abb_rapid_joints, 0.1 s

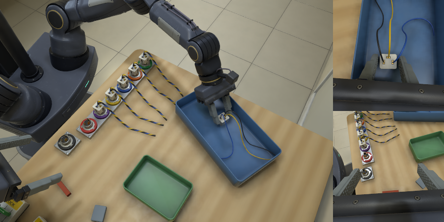R joints 19 4 -16 77 32 97 80, 405 -355 204, 29 69 -66, 91 -41 -2, 110. L joints -1 65 46 43 -56 57 -5, 741 -1 29, 48 -35 -80, -58 -81 0, 40. Torso joints 285. Camera 731 -457 741, -19 49 -85, 93 36 0
T_ROB_R: MoveAbsJ [19.1,4.4,-16.4,77.1,32.4,97.4,80.4], vmax, fine, tool0;
T_ROB_R: g_MoveTo 110.0;
T_ROB_L: MoveAbsJ [-1.4,65.4,46.3,43.2,-56.0,56.7,-4.5], vmax, fine, tool0;
T_ROB_L: g_MoveTo 39.6;
Set_torso [285.3];

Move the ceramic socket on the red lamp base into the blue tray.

T_ROB_L: g_MoveTo 47.5;
